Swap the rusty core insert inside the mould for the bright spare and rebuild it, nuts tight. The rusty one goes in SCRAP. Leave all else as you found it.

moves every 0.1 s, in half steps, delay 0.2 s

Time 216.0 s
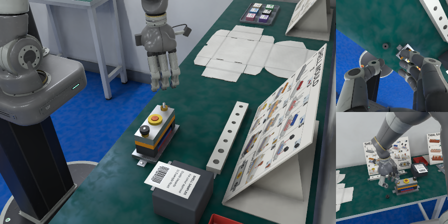C538 R490632462503600492545492411040t500468676i530530678m500531678r470530678e404511476

R500580508502428500500
R500588500502450498500e551520530
R500576498e549522531
R498550498e533516517
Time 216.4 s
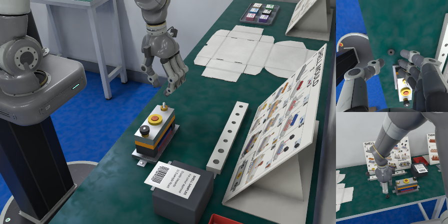C538 R491645466506600496589492454040t500467676i530530678m500531678r470530678e413513480

R498522498500502500500
hold
hold
R502518498502500502500t500502500i500499500m500499500
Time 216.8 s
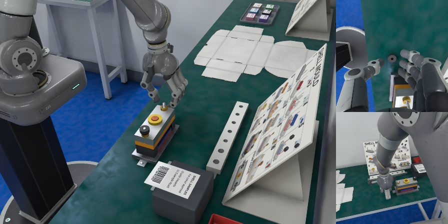C538 R491654466507600496591492459040t500467676i530530678m500531678r470530678e417516483

R506534496504500506500t500507498i500496499m500496499r500497499
R506536498t500503500i500498500m500499500r500499500
R500528498t500509498i500495499m500495499r500495499
R496516498t500503501i500496501m500496501r500497501
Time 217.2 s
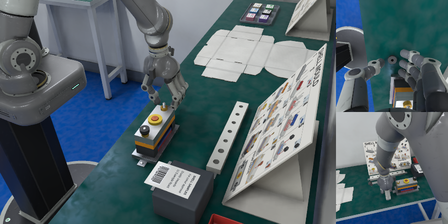C538 R492659466504600498591495459034t500471675i530528678m500529678r470529677e423519484

R500508500r500497501
Rt500501502i500497501m500496501r500497501
Rt500503499i500497499m500497499r500498499
Rt500516495i500490497m500490497r500491497
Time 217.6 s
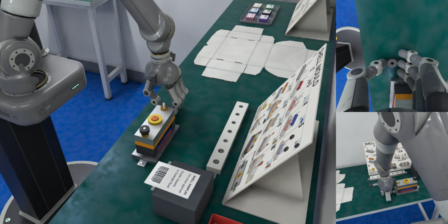C538 R491661466504600498591496459027t500474675i530524678m500525678r470526678e425519484

Rt500518494i500490497m500490497r500491497
Rm500490497r500492498
Rt500511496i500496499
R500498498t500505499i500501501m500490498r500501501
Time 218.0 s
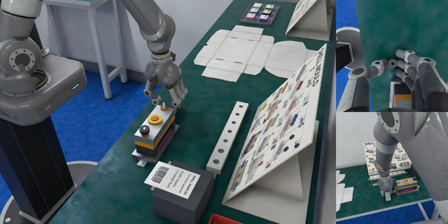C538 R491662466504600498591496459021t500480674i530515676m500525678r470517676e425519484

R500474498t500501500i500503501m500492498r500504501
R500444500t500499501i500505501m500493498r500505502
R500416500500498500500t500499500i500504501
R500400500500490500500t500499500i500503501m500495498r500503501
